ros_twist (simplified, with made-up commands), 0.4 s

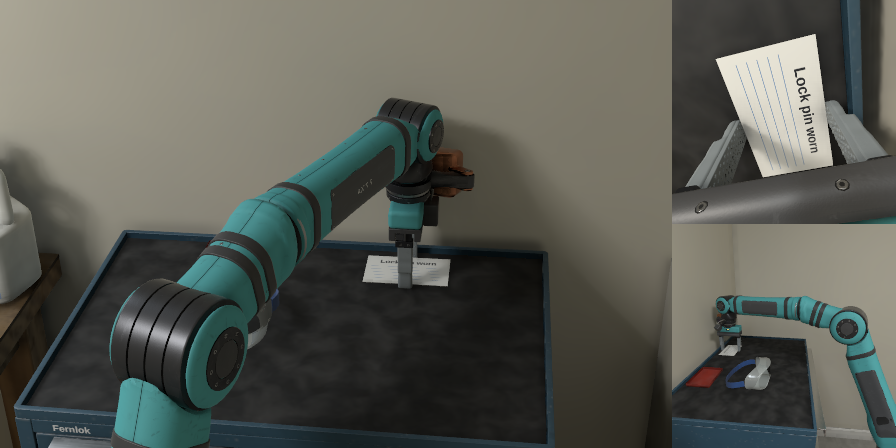R 349 753 12, 0 0 -100, 0 100 0, 76. Camera 473 -690 905, -14 86 -49, 99 14 -3

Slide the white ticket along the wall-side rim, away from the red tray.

twist: {linear: {x: 0.000, y: 0.000, z: -0.001}, angular: {x: 0.00, y: 0.00, z: 0.00}}
gripper: {position: 0.091}
